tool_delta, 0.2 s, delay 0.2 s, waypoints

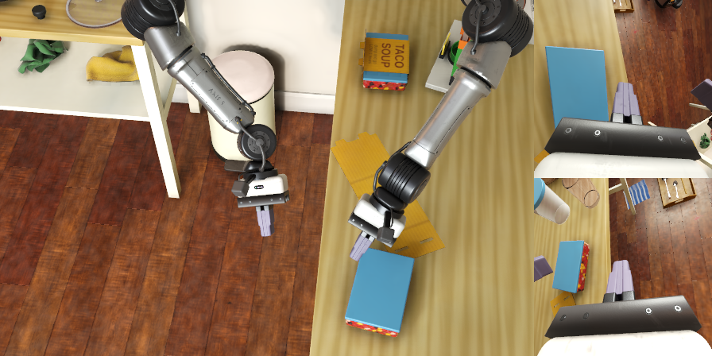R -38 1216 762, 10 65 -76, -98 21 5, 0. L 137 1216 708, -48 75 -45, -85 -26 46, 0. Base. Camera 1354, -3 81 59, 100 3 0

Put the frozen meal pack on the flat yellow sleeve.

R499500500500500500501 L498499500500500499500 B499603501
